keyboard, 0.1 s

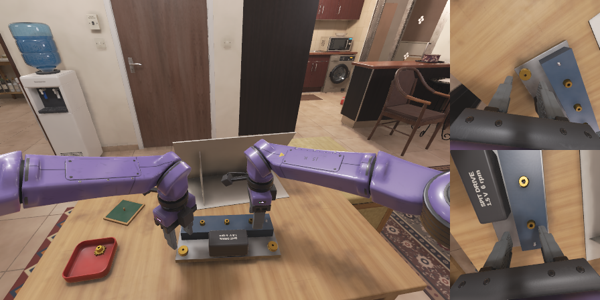R 92 479 427, 0 100 1, -5 -1 100, 49. L -120 475 358, 0 100 0, 61 0 79, 45. Base. Camera 568, 0 50 86, 100 0 0

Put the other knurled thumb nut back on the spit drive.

R> d9 s11 x4
